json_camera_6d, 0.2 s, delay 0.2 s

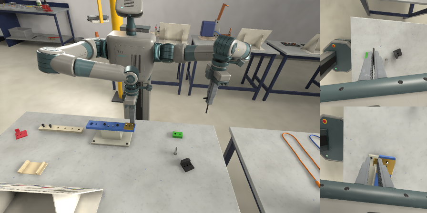R -146 67 924, -6 80 59, -4 59 -81, 20. L 233 -26 814, -6 81 59, 19 59 -79, 5. Base. Camera 724, 6 -80 -59
{"right": {"position": [-0.146, 0.067, 0.924], "rotation": [0.997, 0.071, -0.001, -0.043, 0.591, -0.806], "gripper": 0.020}, "left": {"position": [0.233, -0.026, 0.814], "rotation": [0.980, -0.061, 0.191, 0.190, 0.589, -0.785], "gripper": 0.005}, "base": [0.000, 0.000, 0.000]}

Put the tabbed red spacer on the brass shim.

{"right": {"position": [-0.163, 0.041, 0.904], "rotation": [0.998, 0.059, 0.017, -0.021, 0.593, -0.805], "gripper": 0.020}, "left": {"position": [0.233, -0.027, 0.815], "rotation": [0.980, -0.061, 0.192, 0.190, 0.589, -0.785], "gripper": 0.000}, "base": [0.000, 0.000, 0.000]}
